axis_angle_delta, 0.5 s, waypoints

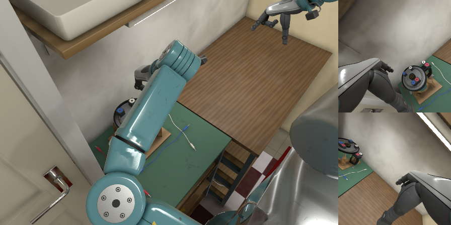R 391 -397 409, 0 0 -100, 100 0 0, 72, tips 15 -12 123, 16 105 124, 6 44 74. L 522 53 388, 0 0 -100, -100 0 0, 72, tips 15 12 123, 16 -105 124, 6 -44 74. Base. Camera 194 360 911, 38 -45 -80, -76 -65 0

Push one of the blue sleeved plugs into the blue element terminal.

right position: 0.0 0.3 0.1; rotation: -0.95 0.31 0.00 0.2; gripper: 7.2; thumb: 0.0 0.0 0.0; index: 0.0 0.0 0.0; middle: 0.0 0.0 0.0
left position: 0.0 0.3 0.0; rotation: -0.85 -0.41 0.32 0.2; gripper: 7.2; thumb: 0.0 0.0 0.0; index: 0.0 0.0 0.0; middle: 0.0 0.0 0.0
base: -0.1 -1.9 -2.3
